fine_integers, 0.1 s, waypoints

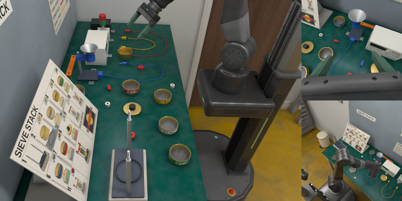R 489 -192 1028, 63 27 -72, 47 -88 9, 97. Base. Camera 485 902 1602, -7 -73 -68, -100 3 6
48942,-19226,102823,-27268,-7385,-11196,9700,0,0,0

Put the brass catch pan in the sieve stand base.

49141,-21956,99663,-28622,-4113,-11346,9700,-7,-7,-1
